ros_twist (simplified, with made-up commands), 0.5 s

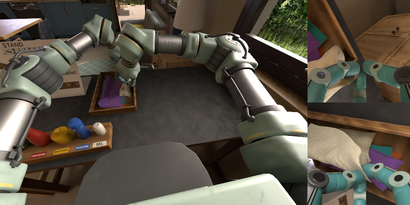R 557 39 145, 44 22 -87, -82 50 -29, 0, tips 0 -1 139, 10 8 148, -7 6 147. L 771 65 149, 58 -14 -80, 82 10 57, 5, tips 0 15 147, 8 -3 146, -8 -3 146. Base. Head -10 48. Camera 105 -14 477, 65 -12 -75, -17 -98 0

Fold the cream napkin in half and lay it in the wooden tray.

right_twist: {linear: {x: -0.011, y: -0.003, z: 0.043}, angular: {x: 0.06, y: 0.01, z: 0.04}}
right_gripper: {position: 0.000}
right_thumb: {thumb_x: 0.000, thumb_y: 0.000, thumb_z: 0.000}
right_index: {index_x: 0.000, index_y: 0.000, index_z: 0.000}
right_middle: {middle_x: 0.000, middle_y: 0.000, middle_z: 0.000}
left_twist: {linear: {x: -0.009, y: -0.009, z: 0.006}, angular: {x: 0.00, y: 0.00, z: 0.00}}
left_gripper: {position: 0.000}
left_thumb: {thumb_x: 0.000, thumb_y: 0.000, thumb_z: 0.000}
left_index: {index_x: 0.000, index_y: 0.000, index_z: 0.000}
left_middle: {middle_x: 0.000, middle_y: 0.000, middle_z: 0.000}
cmd_vel: {linear: {x: 0.000, y: 0.000}, angular: {z: 0.000}}
head: {pan: 0.00, tilt: 0.00}
